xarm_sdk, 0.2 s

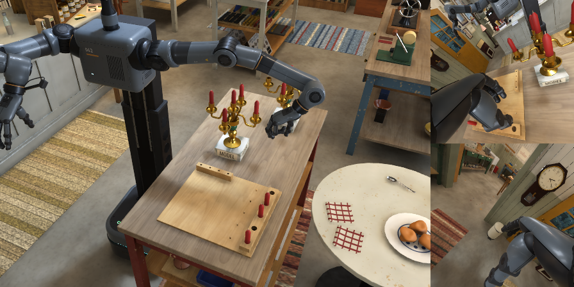R 606 -25 423, 0 0 -100, 100 0 0, 96, tips 17 -13 122, 29 106 123, 6 107 125, -18 107 121. L 91 740 272, -2 -1 -100, -43 90 0, 38, tips 17 -19 124, 26 -74 125, 6 -74 125, -13 -40 66. Base. Camera 1306 944 1205, -72 -28 -63, -36 93 0
right.set_servo_cartesian([606.4, -25.3, 423.5, -180.0, 0.0, 90.0])
right.set_gripper_position(850)
right.move_thumb(16.9, -12.7, 121.9)
right.move_index(29.1, 106.0, 123.5)
right.move_middle(5.6, 107.0, 124.6)
right.move_ring(-18.0, 106.8, 121.1)
left.set_servo_cartesian([90.5, 740.0, 272.1, 179.8, -1.2, -154.5])
left.set_gripper_position(339)
left.move_thumb(17.1, -19.0, 123.9)
left.move_index(26.0, -73.8, 124.8)
left.move_middle(5.6, -73.7, 124.5)
left.move_ring(-13.1, -40.3, 66.5)
base.move(0.0, 0.0, 0.0)

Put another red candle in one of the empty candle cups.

right.set_servo_cartesian([606.5, -25.4, 423.4, -180.0, 0.0, 90.0])
right.move_thumb(16.8, -12.7, 121.9)
left.set_servo_cartesian([149.0, 742.5, 254.9, 179.9, -0.8, -140.0])
left.move_thumb(17.2, -19.0, 123.9)
left.move_index(25.8, -73.8, 124.8)
left.move_middle(5.6, -74.3, 124.5)
left.move_ring(-13.4, -40.5, 65.7)
